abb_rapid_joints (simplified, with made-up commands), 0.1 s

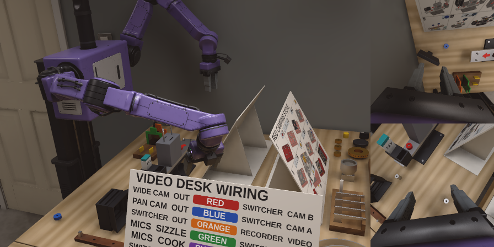R joints 96 27 55 43 2 -112 90, 587 -242 178, -37 39 -84, 73 68 0, 84. L joints 164 21 -7 118 140 53 -25, 430 340 252, 0 0 -100, -29 -96 0, 39. Torso joints 809. Base. Camera 986 -1230 755, -38 85 -37, 92 38 -8
T_ROB_R: MoveAbsJ [96.3,26.9,54.8,43.0,2.1,-112.1,89.7], v10, fine, tool0;
T_ROB_R: g_MoveTo 83.8;
T_ROB_L: MoveAbsJ [164.2,21.0,-6.7,118.3,140.2,53.0,-25.1], v10, fine, tool0;
T_ROB_L: g_MoveTo 39.0;
Set_torso [809.5];
Set_base [0.0,0.0,0.0];

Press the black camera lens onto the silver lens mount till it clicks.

T_ROB_R: MoveAbsJ [97.1,36.2,53.9,52.0,3.0,-95.3,98.1], v400, fine, tool0;
T_ROB_L: MoveAbsJ [164.4,21.0,-6.7,118.3,140.2,53.2,-25.2], v10, fine, tool0;
Set_torso [808.0];
Set_base [0.2,0.0,0.0];
